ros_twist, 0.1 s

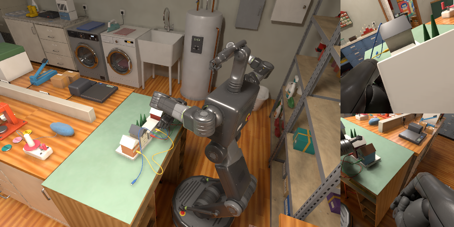R 327 -475 1133, -21 36 -91, 87 50 0, 0, tips 21 44 80, 18 48 125, 6 44 74, -10 40 66, -23 39 60. L 398 84 902, 25 38 -89, 17 -92 -34, 0, tips 15 -37 106, 18 -56 109, 7 -45 62, -10 -43 56, -22 -42 51. Base. Camera -291 849 1865, 48 -61 -63, -78 -63 2

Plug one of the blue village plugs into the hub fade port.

right_twist: {linear: {x: 0.008, y: -0.001, z: -0.002}, angular: {x: 0.00, y: 0.00, z: 0.00}}
right_gripper: {position: 0.000}
right_thumb: {thumb_x: 0.000, thumb_y: 0.000, thumb_z: 0.000}
right_index: {index_x: 0.000, index_y: 0.000, index_z: 0.000}
right_middle: {middle_x: 0.000, middle_y: 0.000, middle_z: 0.000}
right_ring: {ring_x: 0.000, ring_y: 0.000, ring_z: 0.000}
right_little: {little_x: 0.000, little_y: 0.000, little_z: 0.000}
left_twist: {linear: {x: -0.022, y: 0.007, z: 0.003}, angular: {x: 0.00, y: 0.00, z: 0.00}}
left_gripper: {position: 0.000}
left_thumb: {thumb_x: 0.000, thumb_y: 0.000, thumb_z: 0.000}
left_index: {index_x: 0.000, index_y: 0.000, index_z: 0.000}
left_middle: {middle_x: 0.000, middle_y: 0.000, middle_z: 0.000}
left_ring: {ring_x: 0.000, ring_y: 0.000, ring_z: 0.000}
left_little: {little_x: 0.000, little_y: 0.000, little_z: 0.000}
cmd_vel: {linear: {x: 0.000, y: 0.000}, angular: {z: 0.00}}
